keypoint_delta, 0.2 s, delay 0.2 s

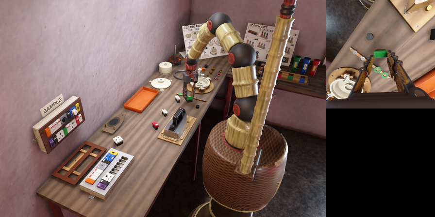R 174 1054 1534, 0 100 1, -94 0 -34, 43. Base. Camera 1122, 0 61 80, 100 0 0

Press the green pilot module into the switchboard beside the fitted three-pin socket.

R464404443492501492508501506 B500500500
